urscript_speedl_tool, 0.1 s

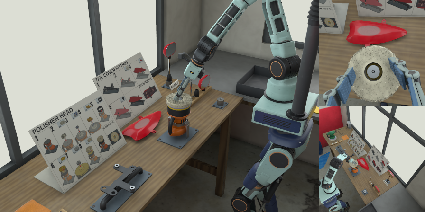R 83 842 1549, -42 90 12, 25 -1 97, 76. Base. Camera 1093, -1 51 86, 100 1 0

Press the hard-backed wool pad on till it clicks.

speedl(in_tool([-0.004, -0.001, 0.008, 0.00, 0.00, 0.00]), a=5)
rq_move(114)
set_base([0.000, 0.000, 0.00])
